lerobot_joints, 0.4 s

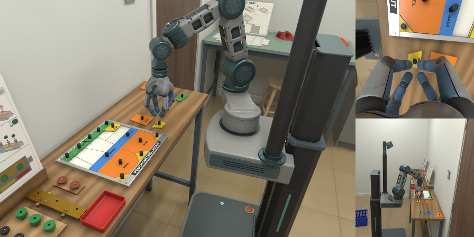R joints 74 -106 10 119 0 51 79, 385 14 69, 0 0 -100, 69 -73 0, 22, tips 0 -21 157, 20 0 157, 0 21 157, -20 0 157. Torso joints 537. Base. Camera 66 929 634, 22 -82 -53, -96 -27 3
{"j1.pos": 73.8, "j2.pos": -105.7, "j3.pos": 9.8, "j4.pos": 118.7, "j5.pos": -0.2, "j6.pos": 51.1, "j7.pos": 78.7, "grip.pos": 14, "thumb_x.pos": 0.0, "thumb_y.pos": -20.6, "thumb_z.pos": 157.0, "index_x.pos": 20.5, "index_y.pos": 0.0, "index_z.pos": 157.5, "middle_x.pos": 0.0, "middle_y.pos": 20.6, "middle_z.pos": 157.4, "ring_x.pos": -20.4, "ring_y.pos": 0.0, "ring_z.pos": 157.1, "t1.pos": 536.8, "forward.pos": 0.0, "left.pos": 0.0, "turn_left.pos": 0.0}

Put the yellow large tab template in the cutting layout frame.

{"j1.pos": 73.6, "j2.pos": -105.4, "j3.pos": 12.1, "j4.pos": 119.7, "j5.pos": -0.2, "j6.pos": 48.0, "j7.pos": 78.7, "grip.pos": 14, "thumb_x.pos": 0.0, "thumb_y.pos": -20.7, "thumb_z.pos": 157.0, "index_x.pos": 20.9, "index_y.pos": 0.0, "index_z.pos": 157.5, "middle_x.pos": 0.0, "middle_y.pos": 20.7, "middle_z.pos": 157.4, "ring_x.pos": -20.4, "ring_y.pos": 0.0, "ring_z.pos": 157.1, "t1.pos": 536.8, "forward.pos": 0.0, "left.pos": 0.0, "turn_left.pos": 0.0}
